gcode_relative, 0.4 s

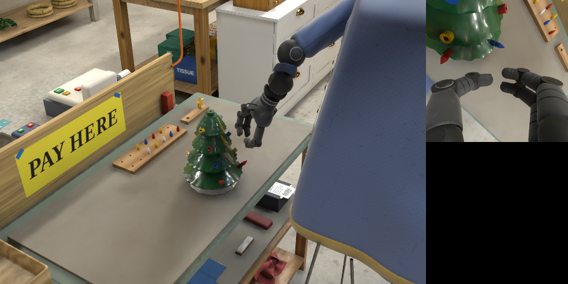R 585 -414 113, 46 7 -89, 69 -66 30, 14, tips 0 -19 159, 15 18 160, -15 17 160. Base. Camera -151 899 1070, 46 -70 -54, -85 -53 -3

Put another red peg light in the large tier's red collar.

G91 G1 X99.1 Y-26.0 Z-4.6 A-9.6 B7.7 C10.6 S13.8
